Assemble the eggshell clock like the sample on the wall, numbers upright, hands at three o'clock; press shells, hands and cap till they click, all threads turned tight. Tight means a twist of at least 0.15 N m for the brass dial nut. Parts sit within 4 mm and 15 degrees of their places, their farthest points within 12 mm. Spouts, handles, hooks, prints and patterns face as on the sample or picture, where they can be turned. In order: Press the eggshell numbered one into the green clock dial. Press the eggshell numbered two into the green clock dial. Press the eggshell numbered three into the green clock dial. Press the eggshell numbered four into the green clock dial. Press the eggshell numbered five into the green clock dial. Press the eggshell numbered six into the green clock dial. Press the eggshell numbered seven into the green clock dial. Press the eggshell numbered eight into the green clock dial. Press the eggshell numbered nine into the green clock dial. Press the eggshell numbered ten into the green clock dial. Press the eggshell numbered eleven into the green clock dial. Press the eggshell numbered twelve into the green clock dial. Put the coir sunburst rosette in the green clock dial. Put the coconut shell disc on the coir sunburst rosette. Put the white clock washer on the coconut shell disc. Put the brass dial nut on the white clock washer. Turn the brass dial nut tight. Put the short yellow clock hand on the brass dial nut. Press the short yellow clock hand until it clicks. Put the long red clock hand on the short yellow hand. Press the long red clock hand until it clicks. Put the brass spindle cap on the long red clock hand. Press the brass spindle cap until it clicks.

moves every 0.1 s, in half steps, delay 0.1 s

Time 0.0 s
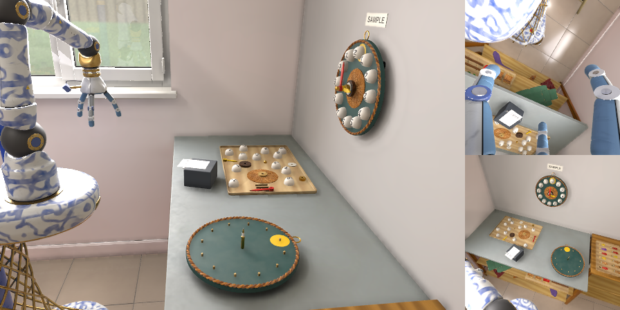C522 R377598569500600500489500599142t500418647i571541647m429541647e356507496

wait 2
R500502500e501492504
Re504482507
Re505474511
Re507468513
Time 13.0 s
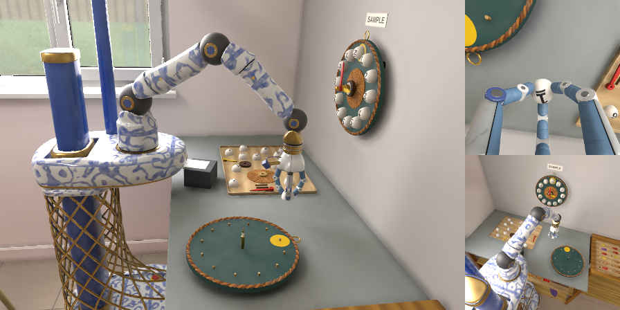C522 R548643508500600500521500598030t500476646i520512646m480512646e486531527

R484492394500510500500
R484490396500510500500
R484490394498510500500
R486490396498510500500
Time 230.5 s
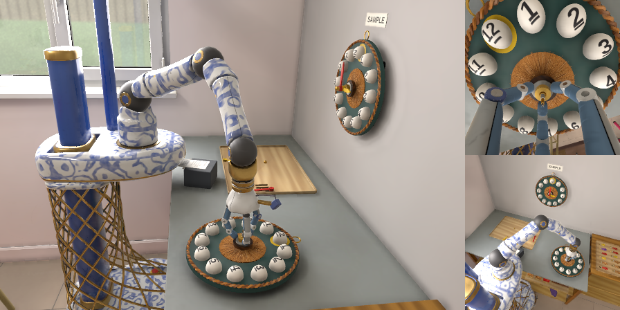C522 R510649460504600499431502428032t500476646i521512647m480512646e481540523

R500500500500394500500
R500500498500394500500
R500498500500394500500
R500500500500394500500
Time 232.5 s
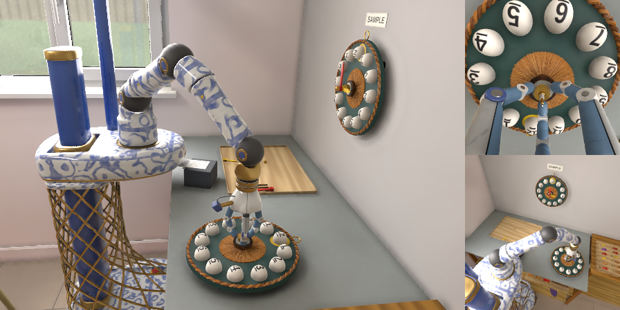C522 R509649460497600498495502600032t500476646i521512647m480512646e462537503

hold
R500500500
hold
hold
hold
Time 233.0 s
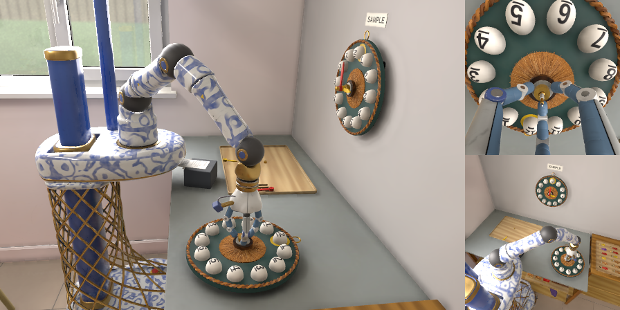C522 R509649460497600498494502600032t500476646i521512647m480512646e462537503

R500500500
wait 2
Rt500504501i495497500m503498501
hold
Rt500504500m504498500
Ri497498499m503498499
Rt500507497i492495496m509495496
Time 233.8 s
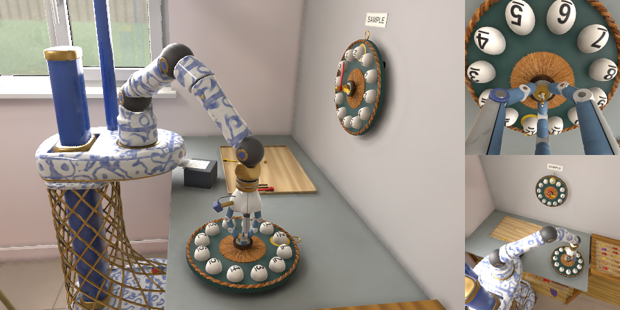C522 R509649460497600498494502600022t500480646i516509646m483510646e462537503

Rt500512495i486492493m514492493
Rt500513494i484491491m516491491
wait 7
R500498500500546500500
R500498500500590500500
R500498500500604500500
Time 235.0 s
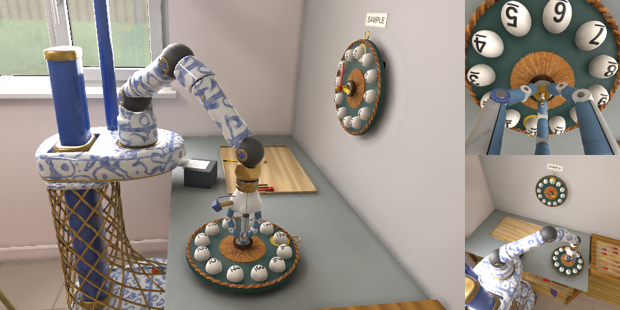C522 R510649460496600499519502598021t500481646i516509646m484510646e464537504

R500498500502606500500
R500498500502606500500
R500498500500608500500
R498498500500606502500
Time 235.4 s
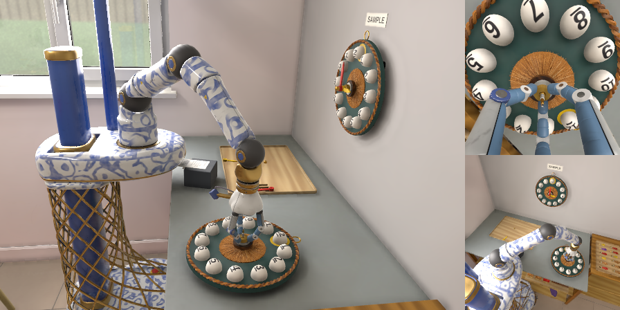C522 R510649460497600502579501562021t500481646i516508646m484510646e467538506

R498498502502606502500
R498498502502606500500
R498498502500606500500
R498498502500606500500i484492491m514489492
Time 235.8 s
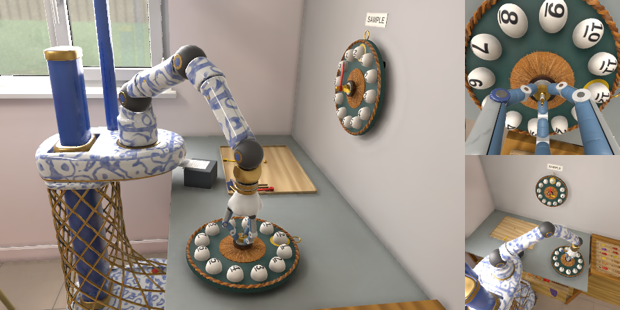C522 R510649460499600504597502475021t500482646i516509646m484510646e471538510

R498498502502606500500
R498498502502606500500
R498498502500606502500
R498498502500608502500
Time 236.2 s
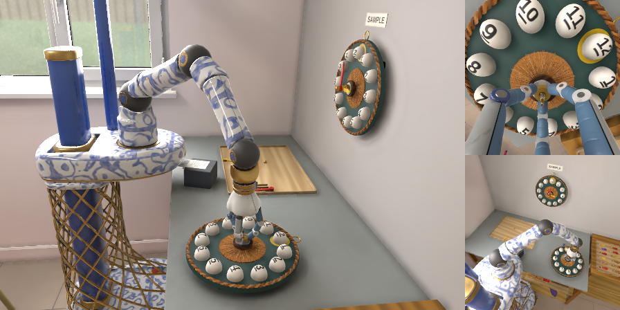C522 R510649460502600504548502412021t500482646i515509646m484510646e475538515

R500498502502608500500e523504527
R498498502502606500500
R498498504500606500500
R500498504500606502500
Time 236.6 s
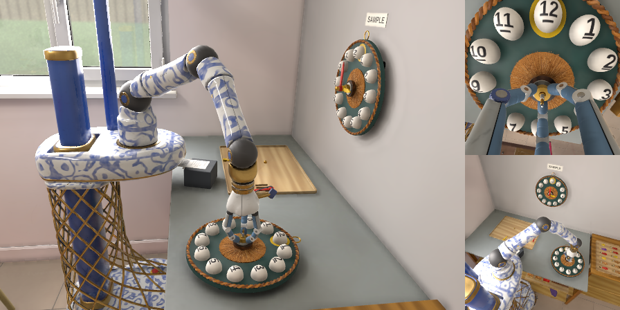C522 R510649459504600502478503402021t500482646i515509646m484510646e479539519

R500498504500606502500
R500498502500608500500
R500498502500606500500
R500498504502604500500
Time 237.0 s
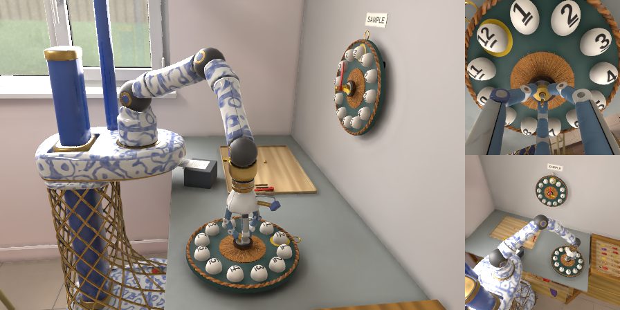C522 R510649459504600498414502450021t500482646i516509646m484510646e483541525

R500498504502608500500
R500498502500608502500
R500498502500600502500
R500498502500560500500
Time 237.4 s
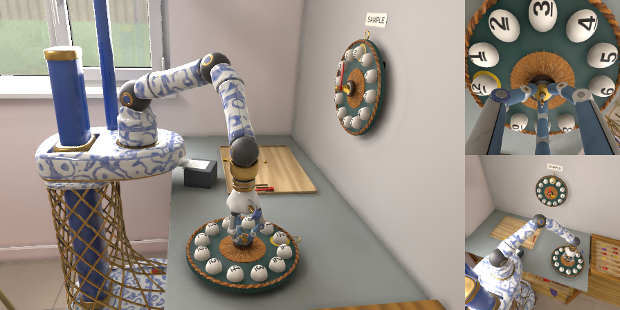C522 R510649460501600496407502537021t500481646i516509646m484510646e489547531

R500498502500520500500
hold
hold
Rt500509496i487494493m510492494
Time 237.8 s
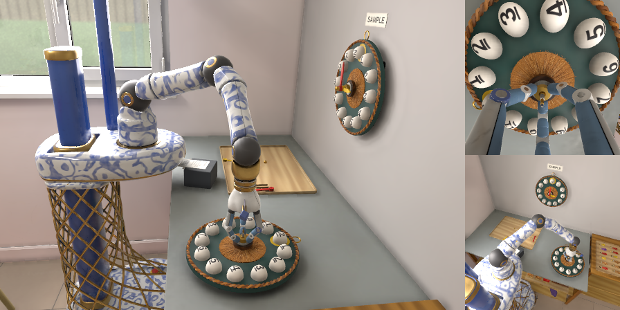C522 R510649460500600496415502553022t500481646i516509646m484510646e489547531

Rt500503499i495498498m504497498
Rt500499500i501500500m499500500
Rt500499500i501501500m499501500
Rt500498500i501501500m498501500
Rt500498500i501501500m498501500
Rt500497500i502501500m498501500
Rt500499500m498501500
Rt500499500i501501500
Ri501501500m498501500
R500500500500492500500t500499500i501501500
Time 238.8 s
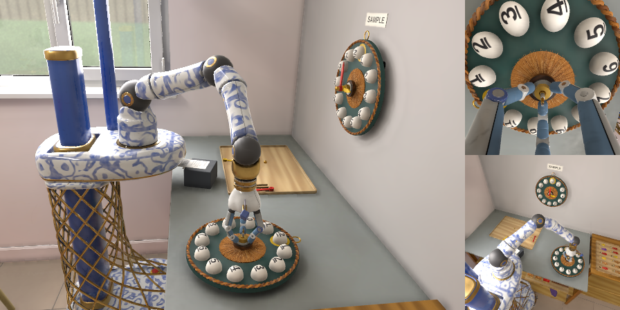C522 R510648460500600496415502553030t500477647i520511647m481512646e489547531

R500500500500454500500i501501500e496494496
R500500500500414500500
R500500500500398500500
R498498498500394498500
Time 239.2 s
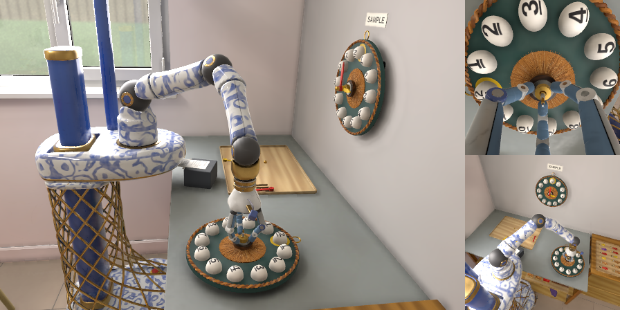C522 R510649460501600497401502511032t500476647i521512647m479512646e487544529

R498498500500394498500
R500498500498394498500
R502498500498392500500
R500500500500392500500
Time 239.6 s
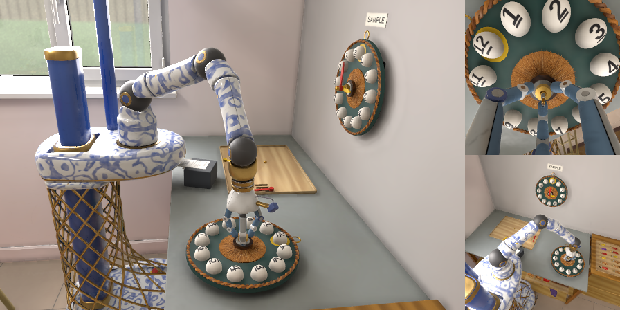C522 R510649460504600498417502444032t500476647i521512647m479513646e483541524

R500500498500394500500
R500498498500394500500
R500498500500394500500
R500500500500394498500
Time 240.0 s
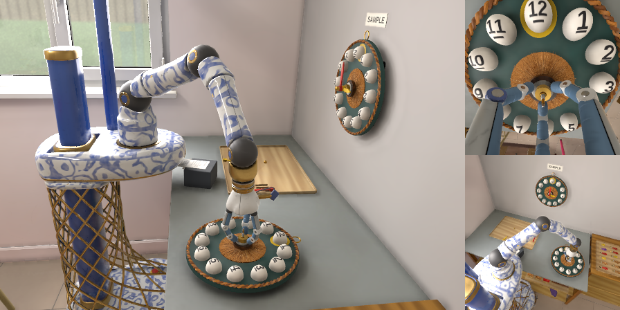C522 R510649460503600502495502400032t500476647i521512647m479513646e477538517

R500500498500392498500e485500480
R500498498500394500500
R500500500500394500500
R500500500500394500500
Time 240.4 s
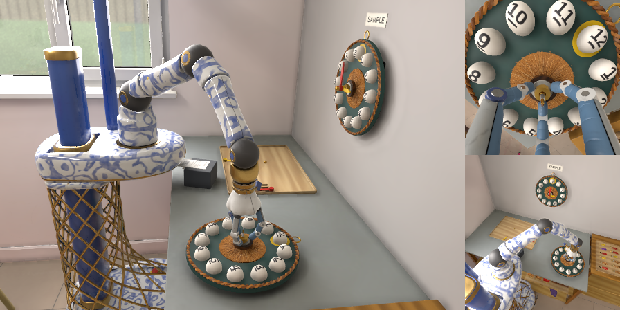C522 R510649460502600504563502422032t500476647i521512647m479513646e474538514

R500498500500394500500
R500500502500394500500
R500500500498394498500
R500500500498394498500
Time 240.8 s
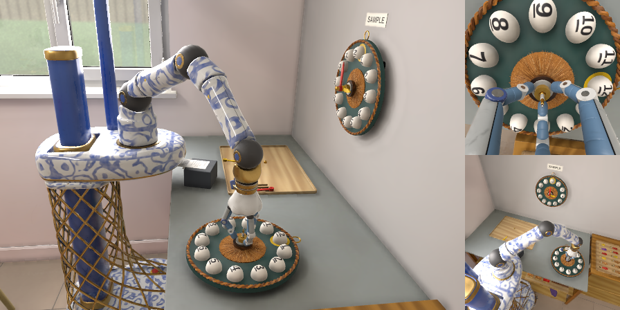C522 R510649460498600504600502492032t500476647i521512647m479513646e471538510

R500500502500394500500
R500500500500392500500
R500500500500394500500
R500500502498396500500
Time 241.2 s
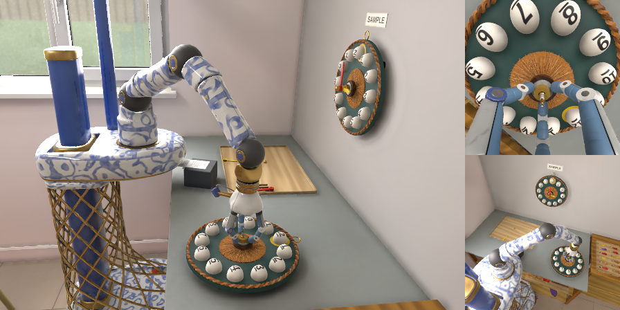C522 R510649460496600502573502568032t500476647i521512647m479513646e467537506

R500500502498394500500
R500498500500402500500
R500498500500438500500
R500500500
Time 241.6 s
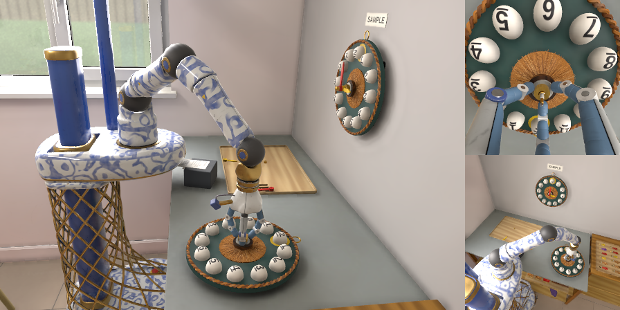C522 R510649460496600498498502600032t500476647i521512647m479513646e462537503

hold
hold
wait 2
Rt500505500i495498500m503497500
hold
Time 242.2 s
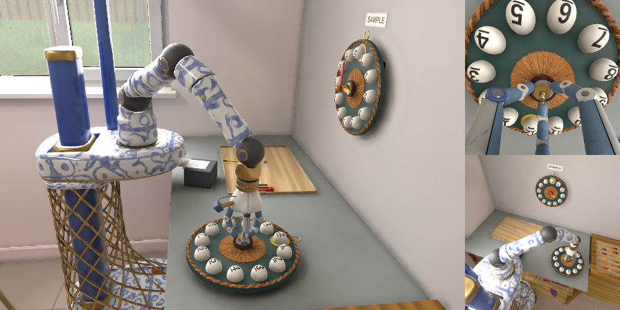C522 R510649460496600498494502600032t500476647i521512647m479513646e462537503

Rt500505500i495497500m503498500
Rt500501500i499499499m501500500
Rt500506497i492495496m507496497
Rt500511494i486492492m513493493
Rt500513494i484490491m515491492
Rt500514493i483489490m516491491
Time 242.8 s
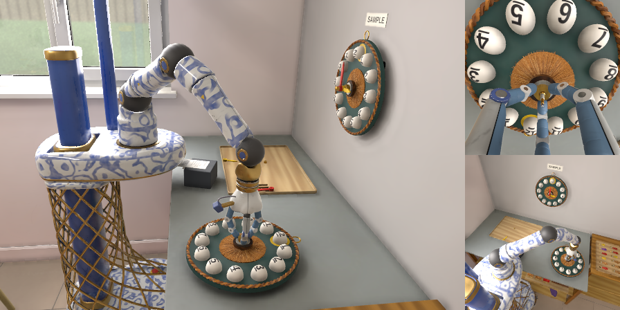C522 R510649460496600498494502600021t500481646i516510646m484509645e462537503

hold
hold
R500498500500542500500i483490490
R500498500500584500500
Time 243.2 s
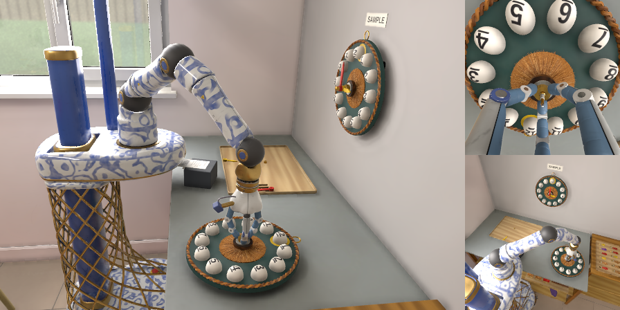C522 R510649460496600498499502600021t500482646i516509646m484509645e463537503

R500498500500598500500t500514493i481490489m516490490
R500498500502600500500t500516492i479489487m518488489
R500498502502600500500t500518491i476487485m521487487
R500498502500598500500t500519490i475487484m522486486
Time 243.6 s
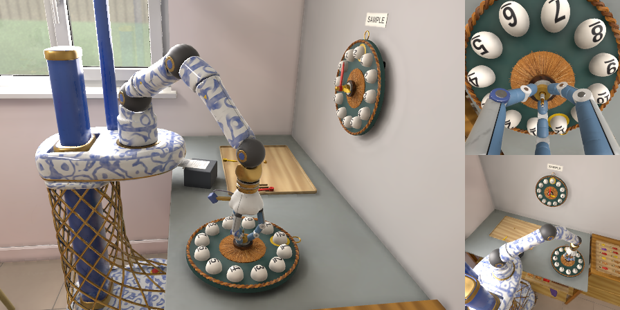C522 R510649460496600501568501573020t500482646i516509646m484509645e467538506

R500498500500598500500m522487486
R500498500502600500500
R500498500502600502500
R500498502500600502500
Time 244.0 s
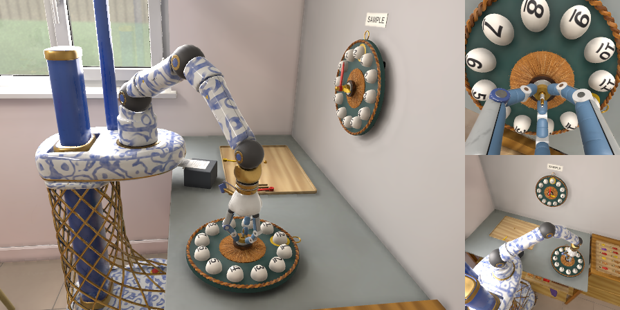C522 R510649460498600504600502506020t500482646i515509646m484509645e470538509

R500498502500598500500
R500498502500598500500
R500498502500600500500
R500498502502600500500e519502523
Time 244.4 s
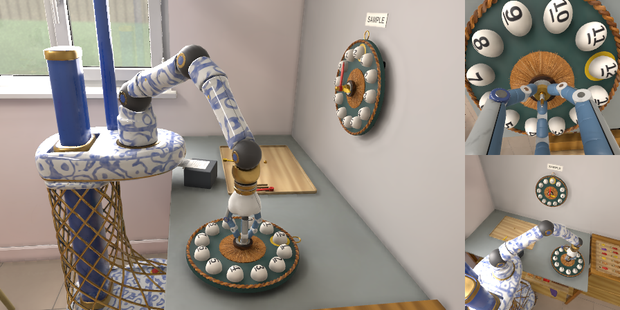C522 R510649460500600504582502443020t500482646i515509646m484509645e473538512

R500498502502600500500t500519490i477486485
R500498502500598500500
R500498502500600500500
R500498502500600500500
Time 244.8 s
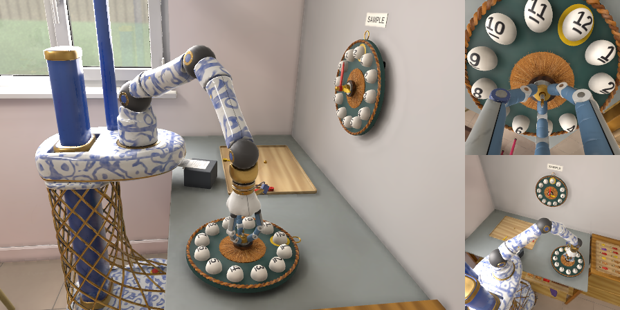C522 R510649459504600503510502401020t500482646i515509646m484509645e478539518

R500498502502600500500
R500500502502598500500
R502500502500598502500
R502500502500594502500
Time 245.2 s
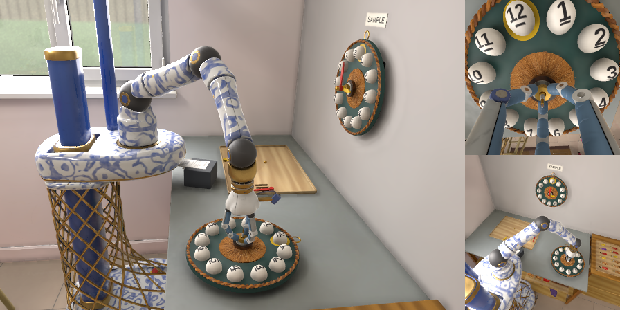C522 R510649460505600500438503422020t500482645i516509646m485510645e482541523

R500500502500574500500i476487484m521485485
R500500502500550500500
R500500502500538500500
R502500502500534500500
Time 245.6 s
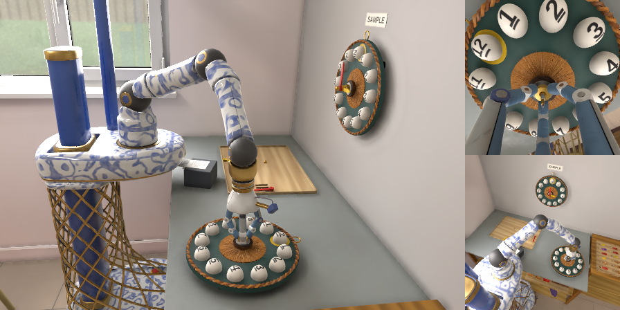C522 R510649460504600498408502462020t500482645i516508646m485510645e484542526

R502500502500534500500
R500500502500536500500i474488483m520483486
R500500502502536500500
R500500500502536502500
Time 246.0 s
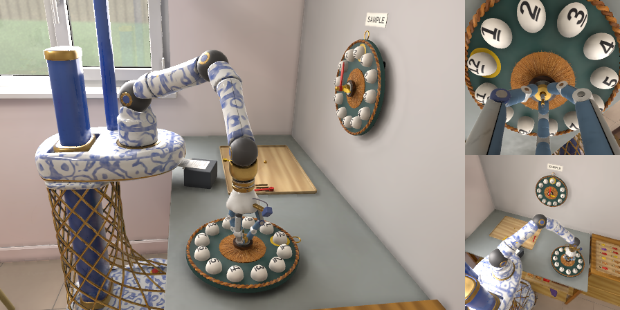C522 R510649460503600497401503485020t500483645i517508646m486511645e486543527

R502502502500536502500
R502502502500536500500
R500502502500536500500i473490484m519482486
R500502500500536500500
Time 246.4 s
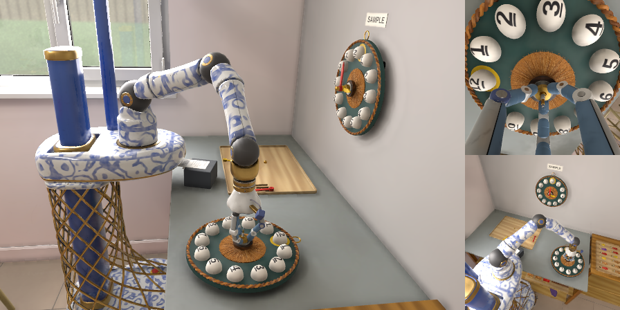C522 R510649460502600496401502516020t500483645i517508646m486511645e487545529

R500502500500536500500
R500502502500534500500i472490483m518481486
R500502502502522500500
Ri472491483m517481486
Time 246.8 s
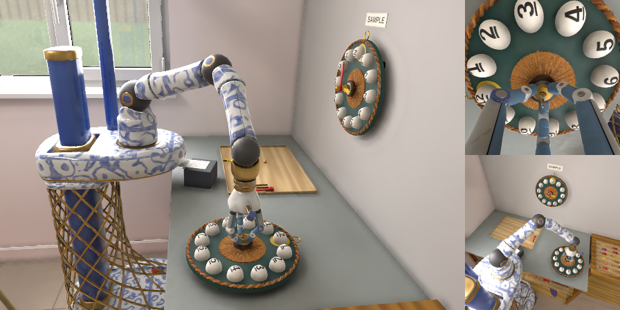C522 R510649460501600496409503540020t500482645i517507646m486510645e489547530

hold
hold
Rt500510496i485495493m510491494
Rt500501500i500499500m501501500
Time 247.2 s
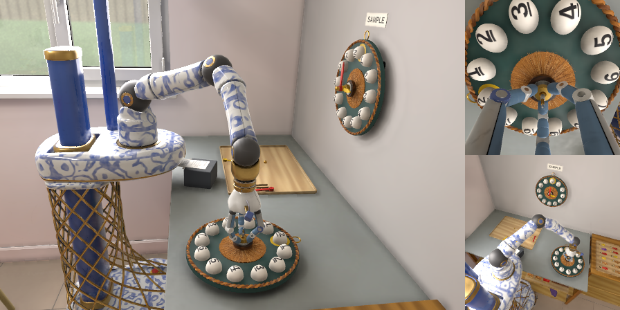C522 R510649460501600496409502542020t500482646i517508646m485510645e489547530

Rt500499500i501500500m500501500
Rt500498500i501500500m499501500
Ri501501500m498500500
Rt500498500i501501500m497501500
Rt500495500i504504500m495502500
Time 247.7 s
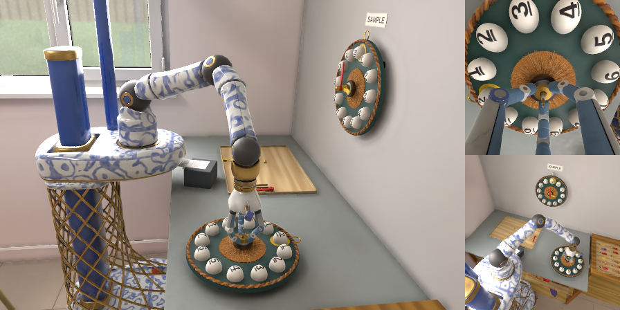C522 R510649460501600496409502542025t500480646i520509646m484512645e489547530

Ri504505500m495501501
Rt500496500i504506501m496501501
Ri502503500m497500501
R500486498500492500500i500500501e500496506
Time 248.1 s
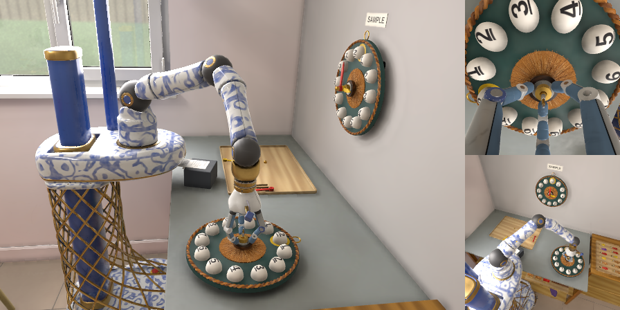C522 R510649460501600497409502542035t500475646i523513646m479513646e489547530

R500462498500482502500
R498440512500470502500
R497426530500458502500t500499501i499500500
R496436558500450502500
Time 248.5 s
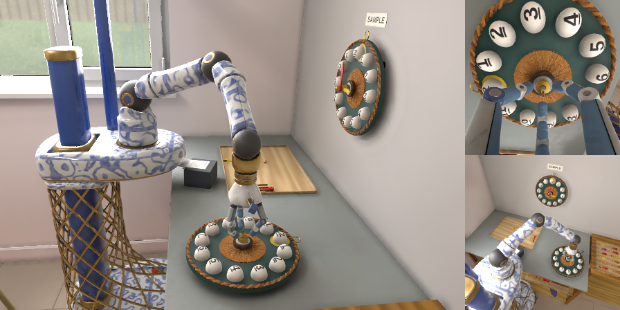C522 R510640462501600497403502525036t500474646i523513647m478513646e486539534

R495468586500444502500
R493492602500442502500
R493500608500442502500
R493502608500442504500
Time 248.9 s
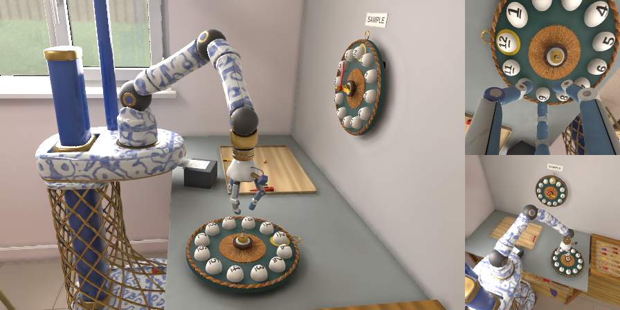C522 R508633481501600496402501483037t500473647i523514647m478513646e481524548

R493504606502442504500
R493504606502442504500
R493504606502442502500
R491504606502444502500
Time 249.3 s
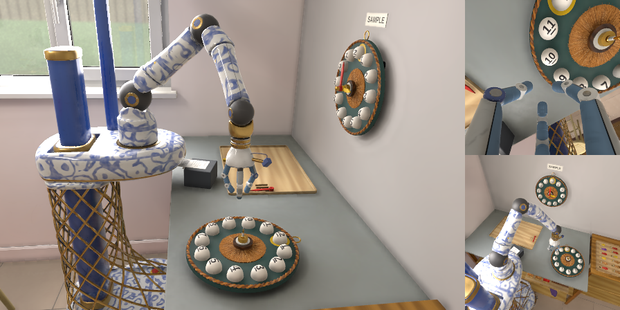C522 R507634505501600497419499441037t500473647i523514647m478513646e474515559

R491504606500444502500
R493504606500442502500
R493504606502442502500
R493504604502444502500
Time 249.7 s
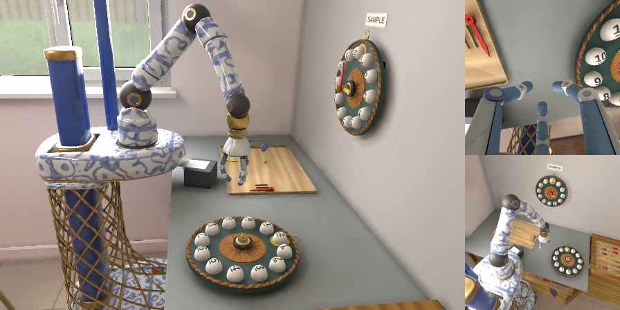C522 R505635529501600497453498412037t500473647i523514647m478513646e467509568

R493504606502444502500
R493504608502442502500
R491504606502442502500
R491504604502444502500
